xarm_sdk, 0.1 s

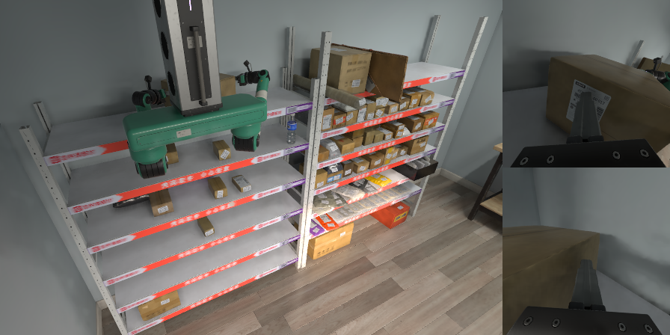R 562 -348 1756, 69 72 -9, 72 -69 -4, 0. L 471 -18 1753, 70 -69 -17, -62 -71 34, 0. Base. Camera -976 284 2165, 76 -39 -52, -47 -88 -3
right.set_servo_cartesian([562.3, -347.7, 1755.7, -154.2, -84.4, 20.6])
right.set_gripper_position(0)
left.set_servo_cartesian([470.8, -18.1, 1753.0, 116.6, -67.5, 20.4])
left.set_gripper_position(0)
base.move(0.0, 0.0, 0.0)

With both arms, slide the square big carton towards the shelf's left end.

right.set_servo_cartesian([559.7, -339.8, 1755.3, -153.8, -84.4, 20.2])
left.set_servo_cartesian([474.5, -24.7, 1753.3, 116.5, -67.5, 21.1])
base.move(-0.2, 0.0, 0.0)
